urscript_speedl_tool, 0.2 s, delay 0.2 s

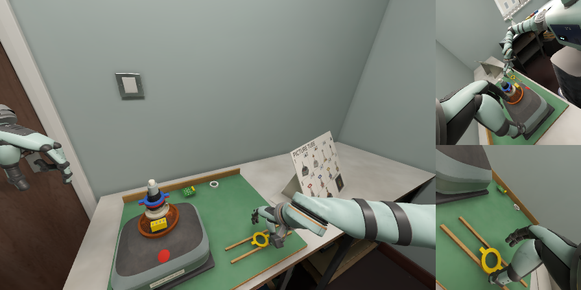R 148 436 312, 0 100 0, -40 0 92, 62, tips 13 2 105, 20 76 106, 6 76 106. L -323 179 222, 5 99 -16, -96 0 -30, 33, tips 13 -8 104, 12 -71 105, 5 -37 62. Base. Head -2 7. Camera 1266, 0 41 91, 100 -1 0

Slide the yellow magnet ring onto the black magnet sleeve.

speedl(in_tool([0.001, 0.000, 0.002, 0.00, 0.01, -0.01]), a=5) # right
rq_move(59) # right
set_thumb([0.000, 0.000, 0.000]) # right
set_index([0.000, 0.000, 0.000]) # right
set_middle([0.000, 0.000, 0.000]) # right
speedl(in_tool([0.000, 0.000, 0.000, 0.00, 0.00, 0.00]), a=5) # left
rq_move(148) # left
set_thumb([0.000, 0.000, 0.000]) # left
set_index([0.000, 0.000, 0.000]) # left
set_middle([0.000, 0.000, 0.000]) # left
set_base([0.000, 0.000, 0.00])
set_head([0.00, 0.00])
